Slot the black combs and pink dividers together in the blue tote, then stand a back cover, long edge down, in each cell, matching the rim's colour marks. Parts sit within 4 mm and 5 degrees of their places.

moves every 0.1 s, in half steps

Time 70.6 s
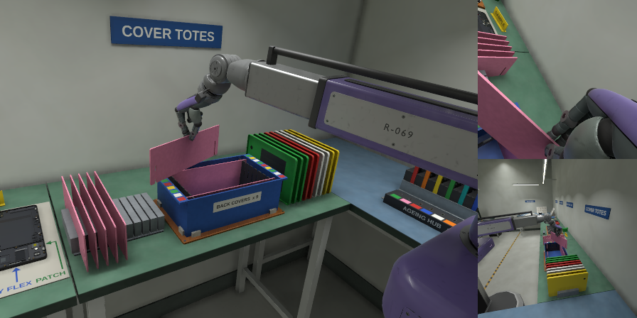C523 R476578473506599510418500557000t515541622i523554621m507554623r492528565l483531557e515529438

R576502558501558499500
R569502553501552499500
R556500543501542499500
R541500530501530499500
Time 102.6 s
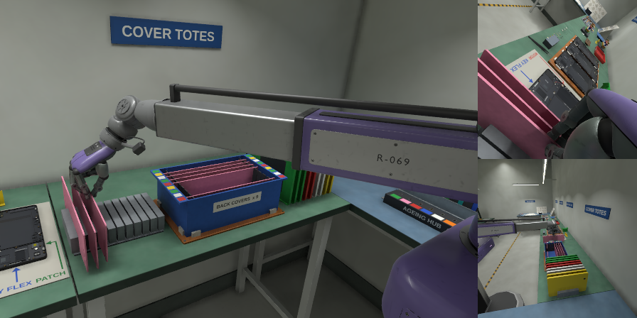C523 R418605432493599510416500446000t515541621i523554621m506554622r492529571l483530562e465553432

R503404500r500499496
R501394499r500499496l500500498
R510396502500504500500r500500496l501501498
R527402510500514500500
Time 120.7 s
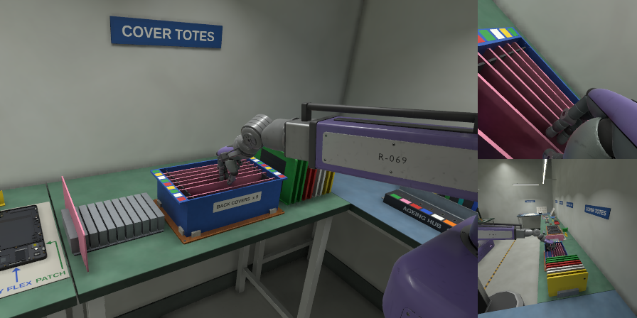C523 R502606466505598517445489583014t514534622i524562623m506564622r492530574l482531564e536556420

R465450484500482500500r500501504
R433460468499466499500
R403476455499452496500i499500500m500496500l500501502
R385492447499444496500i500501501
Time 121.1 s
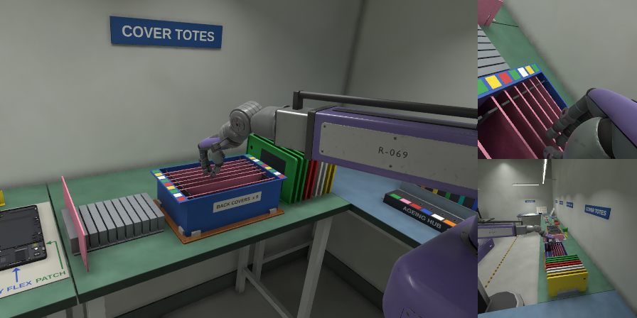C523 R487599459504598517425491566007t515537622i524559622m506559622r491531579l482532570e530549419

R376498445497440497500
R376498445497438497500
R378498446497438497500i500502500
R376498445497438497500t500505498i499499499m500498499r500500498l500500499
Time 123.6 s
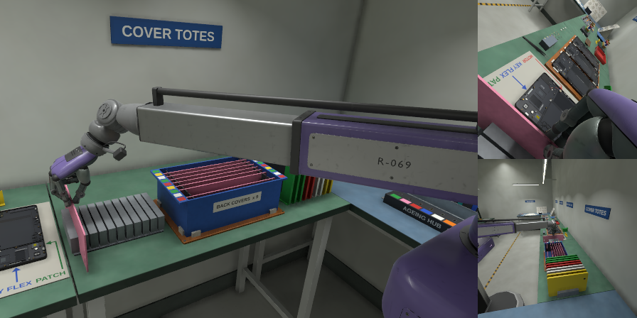C523 R409609426493599510416500446001t515540622i524556622m506555624r492532578l482532570e457556427

Rt500503500i500496499m500497500
Rt500502499i500501500m500497499
R503500500t501509496i499498499m500494497r500499498l501500499
Rt502515493i499495498m500491495r500499496l501499496
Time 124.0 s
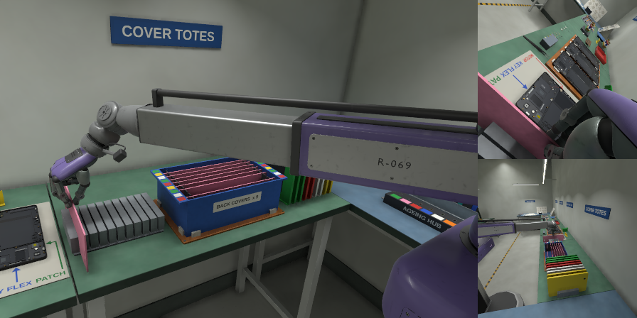C523 R409610426493599510416500446000t515541622i523555621m506554624r492531578l482532570e456557427

Rt502517492i498492498m499490495l502499496
Rr500499496l502499496
Rr500499496l502500496
R503490500t502516493i499494498m499490495r500499496l501499496
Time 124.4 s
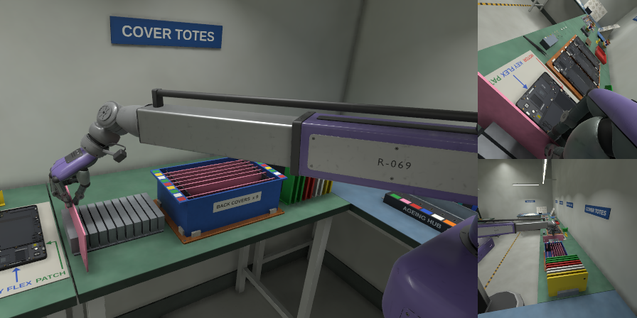C523 R409610426493599510416500446000t515541622i523554621m506554623r492530573l484531564e456557427

R503474500r500499496l501499496
R503446500r500499496l500499496
R501420499
R501400499r500499496l500500498
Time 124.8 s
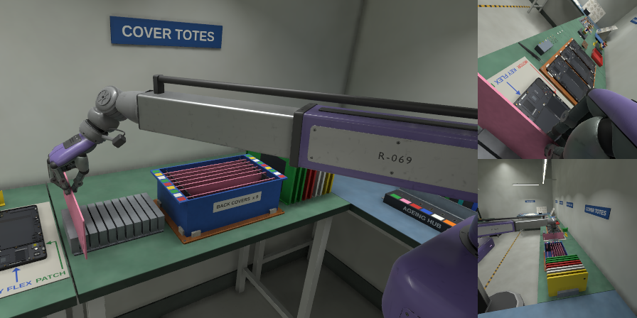C523 R409599426493599510416500446000t515541622i523554621m506554623r492529569l484530559e457549427

R503392500
R514396503500504500500r500500496l500501498
R532404510500514500500
R563430522500528500500
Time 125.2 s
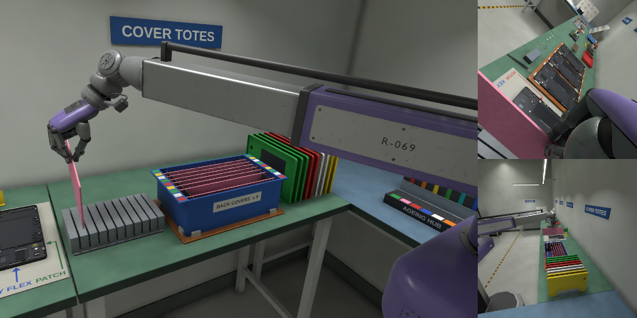C523 R413579427494599510413500451000t515541622i523554621m506554623r492529566l483531557e459532427

R597464537500544500500r500500497
R620492543500556500500
R628502546500560500500
R629502547500560500500
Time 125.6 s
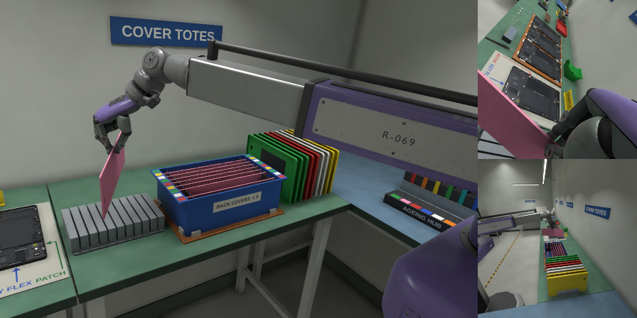C523 R436577436498599512401499487000t515541622i523554621m506554623r492529564l483531557e483528425

R629502547501560499500
R629502547501560499500
R627502547501560499500
R628502548501560499500
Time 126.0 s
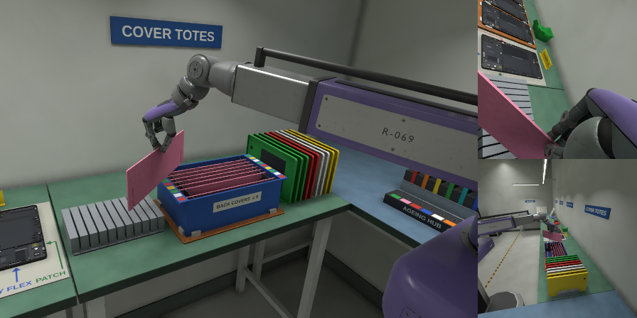C523 R462578445503599511404499528000t515541622i523554621m506554623r492529564l483531557e506529421

R628502548501560499500
R628502548501560499500
R628502548500562497500
R622502546500558497500
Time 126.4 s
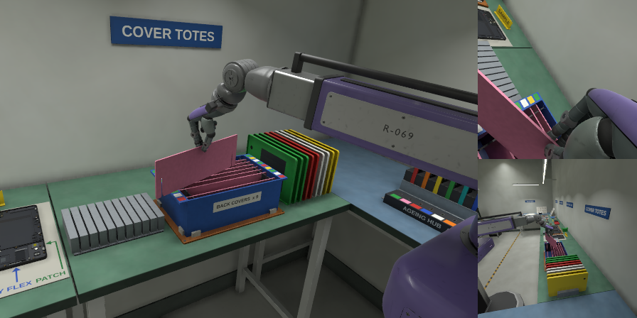C523 R487579455507599509424500565000t515541622i523554621m506554623r492529564l483531557e524530419

R614500543501552499500
R596500535501544499500
R568500526501532499500
R541500516500520497500
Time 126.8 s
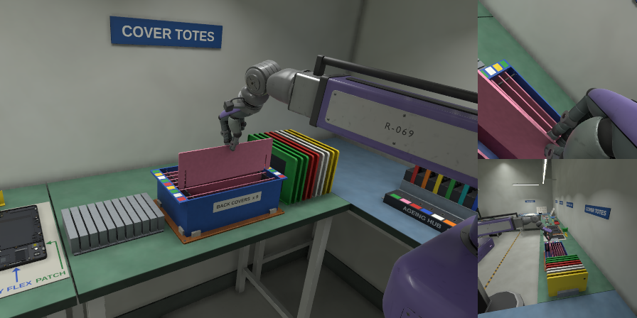C523 R504579461509599507444499583000t515541622i523554621m506554623r492529564l483531557e536530419

hold
hold
hold
hold
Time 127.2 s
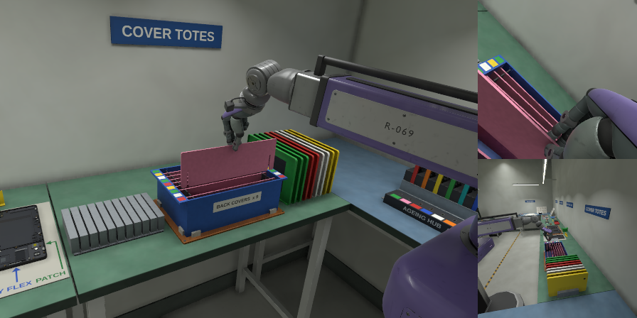C523 R505579462510599506446500584000t515541622i523554621m506554623r492529564l483531557e536530419

R504506504499496501500
R506514506499494504500
R506522506
R504526501
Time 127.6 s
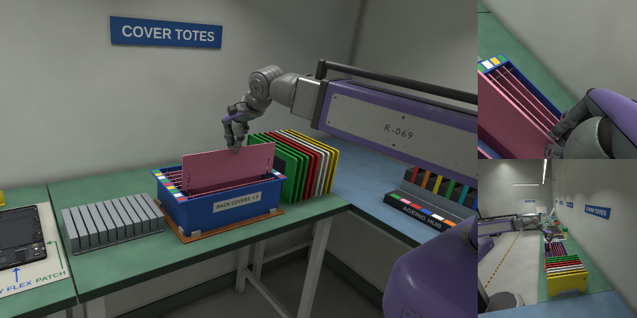C523 R505582462509599506444500583000t515541622i523554621m506554623r492529564l483531557e538533421

R503528500
R501530499
R501532499
R501530499500498500500
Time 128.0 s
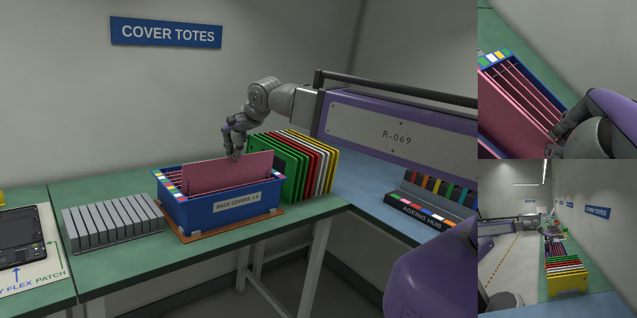C523 R505589462508599506444500583000t515541622i523554621m506554623r492529564l483531557e538538421

R503520500
hold
hold
hold
R503508500
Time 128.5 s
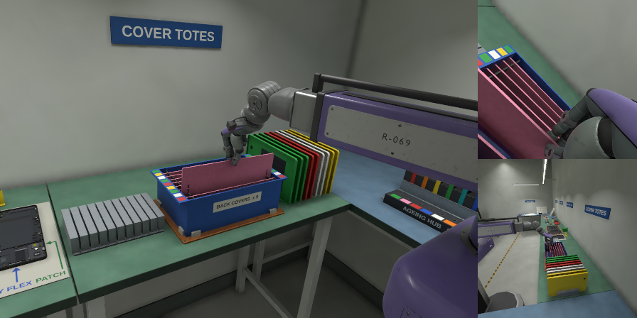C523 R505590462508599506443500582000t515541622i523554621m506554623r492529564l483531557e538540421

R503516500497502500500
R501524499
R501526499t501516493m500492496
R504528499
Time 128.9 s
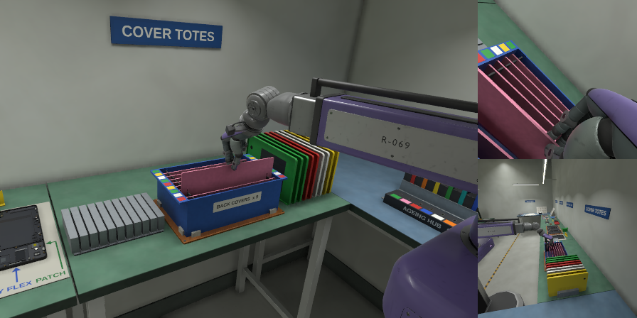C523 R505595462509600505444501583000t515541622i523554621m506553623r492529564l483531557e537543421

R503528500
R503536500
R501542499
R500544500
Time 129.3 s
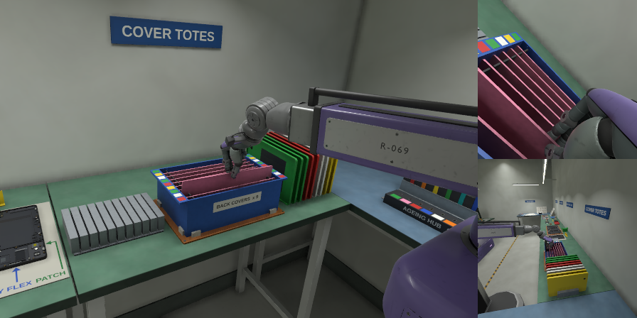C523 R505601462509600505444501583000t515541622i523554621m507554623r492529564l483531557e538548421

R500544500
R500538500
R501530499t501512495i499496499m499494497
Rt500504499i500499500m500498499r500500499
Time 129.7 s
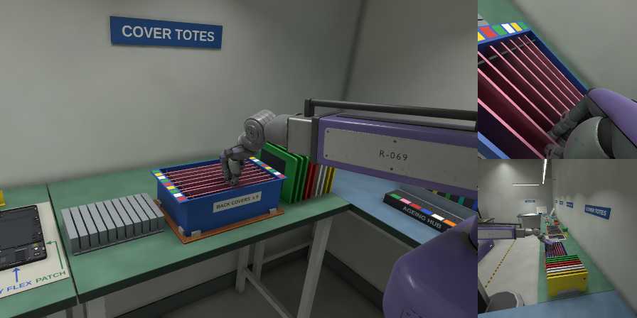C523 R505608462509600505444501583000t515541622i523554621m507554623r492529564l483531557e537554421

Rt500499500i500501500m500501500r500501500
Rr499500500
R501502501i500501500m500502500r500500499
Rt500499500i500501500m500503500r500500499
Rt500496500i500503501m500505501
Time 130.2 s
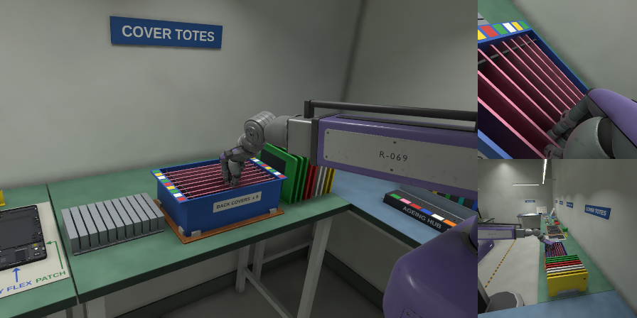C523 R505609462509600505444501583000t515540622i523556621m506553622r492529565l483531557e537554421

Rt500493500i500505501m500510501r500500503l500500504
Rt500492500m500511501l500500505
Rt500491501m500513502r499501509l499501510
R503502500t499490502m500513503l500500506
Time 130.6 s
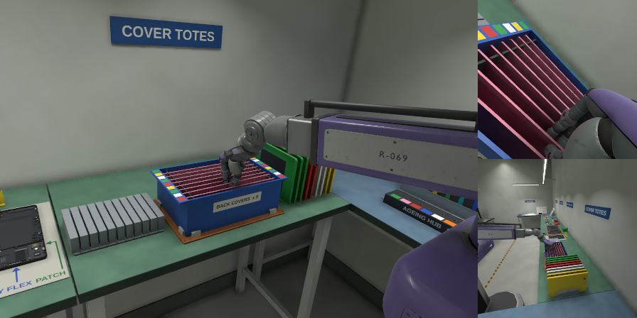C523 R505609462508600505444501583004t515539620i523560622m506555620r492529570l482531562e537554421

R503494500t499489502i501501500m500513504r499501506
R503480500t499488503m501514505r500501503l500501502
R501458501t499487503m501514505r500501503l500502504
R501430501l500501505
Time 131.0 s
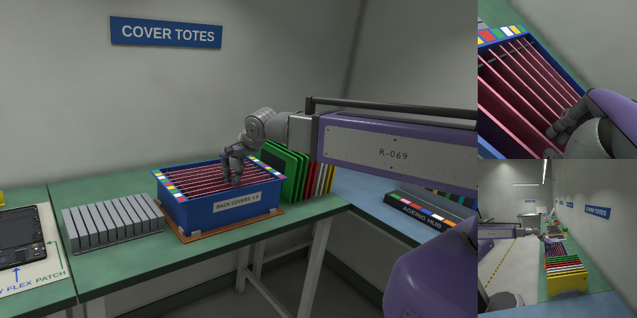C523 R505605462509600505444501583017t515531622i524561623m506566623r492530576l482532567e537551421

R503412500t500498501m500503501r500501502
R503406500t501505500m500494499
R503418500t501507499m500491498
R503438500
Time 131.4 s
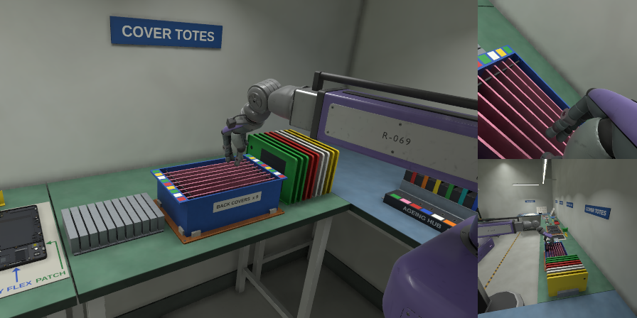C523 R505588462509600505444501583017t515531622i524561623m507565624r492531579l482532570e538537421

R501464499
hold
hold
hold
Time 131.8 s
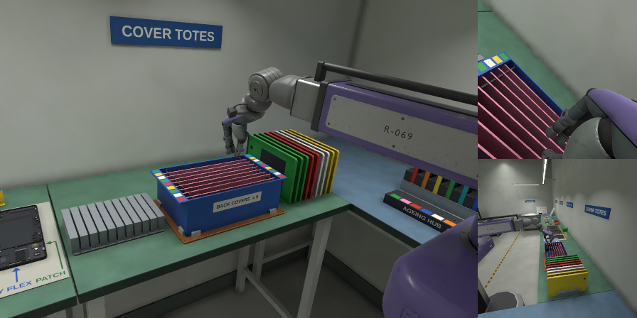C523 R505583462509600505444501583013t515533622i524561623m507562623r492532579l482532570e538534421

R503498500 B495500500
B483498500
R504496499 B468497500
B458496500
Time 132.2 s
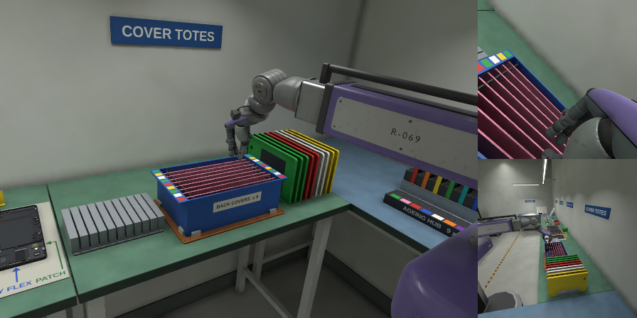C523 R509583458509600504444501583013t515533622i524561623m507562623r492532579l482532570e542533416

B460497499
B472498499
hold
hold
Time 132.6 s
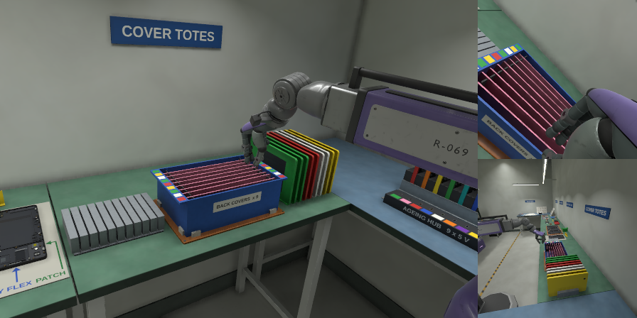C523 R518583447508600505444501583013t515533622i524561623m507561623r492532579l482532570e549534407

hold
hold
hold
hold
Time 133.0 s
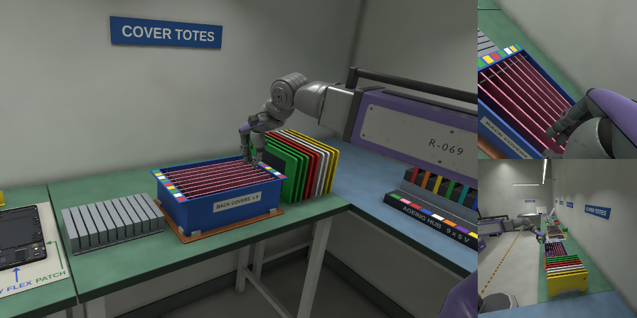C523 R517583448509600505444501583013t515533622i524561623m507561623r492532579l482532570e549534407

hold
R506498509500506500500
R508498520503516500500
R512498536504528499500
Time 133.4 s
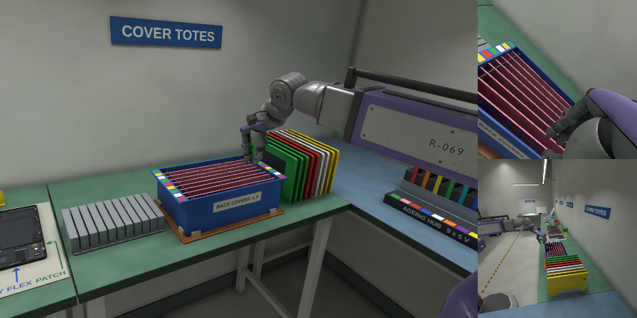C523 R518583451509599505450500586013t515533622i524561623m507561623r492532579l482532570e548534408

R518500547507538499500
R523500561509548497500
R525498568510552496500
R526498572510556496500
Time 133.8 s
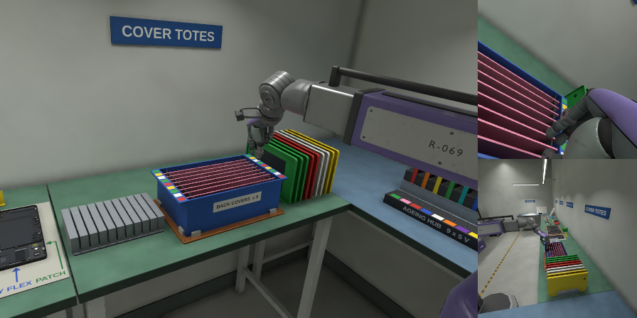C523 R522583463513599507480496598013t515533622i524561623m507561623r492532579l482532570e543535414

R527500574510558496500
R527500574510558496500
R527498574510558496500
R526498575511558497500
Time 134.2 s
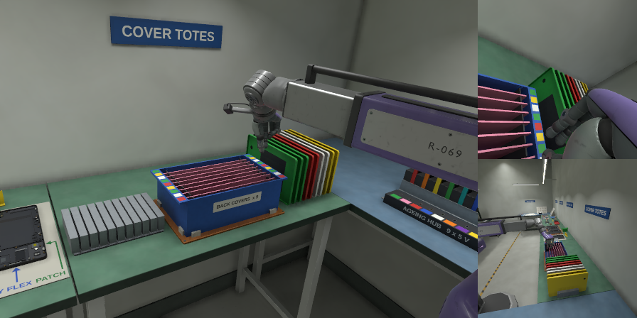C523 R527583478517598507520490598013t515533622i524561623m507561623r492532579l482532570e535536426

R526498575510558496500
R525500574510558496500
R526500572510556496500
R527500574510556496500
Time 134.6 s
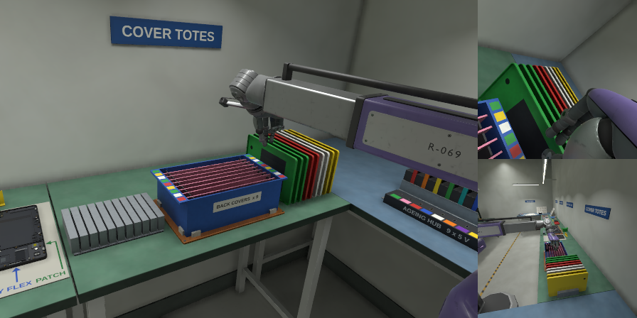C523 R532583493522597505556483581013t515533622i524561623m507561623r492532579l482532570e526538444

R527500574510556496500
R525506568510552496500
R523514558509546497500
R515522538506532497500
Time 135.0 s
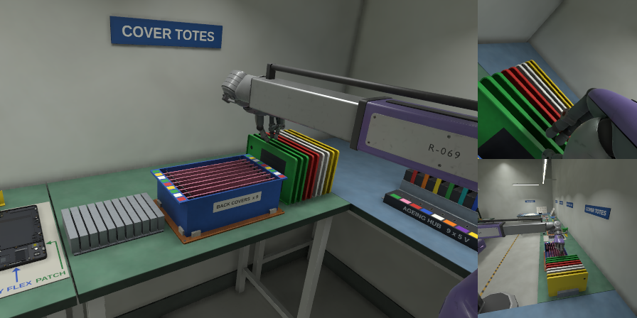C523 R536586506525597503579477556013t515533622i524561623m507561623r492532579l482532570e520541464

R510528521501518499500
R506520506
R503508500500500500500
hold
